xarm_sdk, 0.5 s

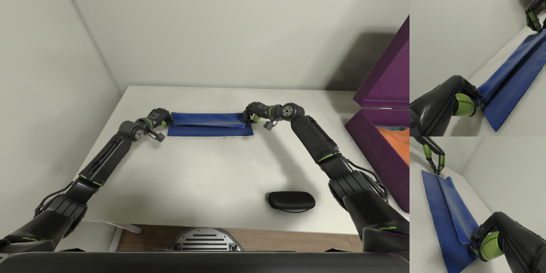R 624 -200 41, 23 23 -95, 71 63 32, 0, tips 17 31 124, 21 47 125, 5 45 125, -12 47 122, -28 49 109. L 609 170 36, 41 -20 -89, -81 38 -45, 0, tips 16 -43 124, 23 -57 127, 4 -44 124, -12 -47 122, -28 -49 109. Base. Head 0 52. Camera 98 0 585, 61 0 -79, 0 -100 0
right.set_servo_cartesian([624.3, -199.9, 41.4, 161.1, -0.8, 132.0])
right.set_gripper_position(0)
right.move_thumb(16.6, 31.4, 123.6)
right.move_index(21.5, 47.1, 124.6)
right.move_middle(4.9, 45.2, 124.7)
right.move_ring(-12.3, 47.0, 121.7)
right.move_little(-27.9, 49.3, 109.0)
left.set_servo_cartesian([608.8, 169.9, 36.0, -153.0, -0.5, -115.3])
left.set_gripper_position(0)
left.move_thumb(16.4, -43.1, 124.4)
left.move_index(22.9, -57.1, 127.4)
left.move_middle(4.0, -44.5, 124.1)
left.move_ring(-12.4, -47.2, 121.9)
left.move_little(-27.7, -48.9, 109.2)
base.move(0.0, 0.0, 0.0)
head.move(0.1, 51.9)

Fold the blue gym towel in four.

right.set_servo_cartesian([602.6, -200.0, 31.1, 165.3, 0.7, 132.3])
right.move_thumb(19.9, 67.6, 106.3)
right.move_index(17.7, 26.9, 113.8)
right.move_middle(5.4, 35.9, 119.2)
right.move_ring(-12.3, 47.5, 121.7)
right.move_little(-27.8, 49.2, 109.0)
left.set_servo_cartesian([588.7, 169.4, 27.1, -153.0, -0.6, -115.3])
left.move_thumb(20.4, -81.0, 102.0)
left.move_index(18.8, -29.4, 114.3)
left.move_middle(5.5, -35.7, 118.8)
left.move_ring(-12.4, -47.9, 121.9)
left.move_little(-27.6, -48.9, 109.2)
head.move(-0.1, 52.0)
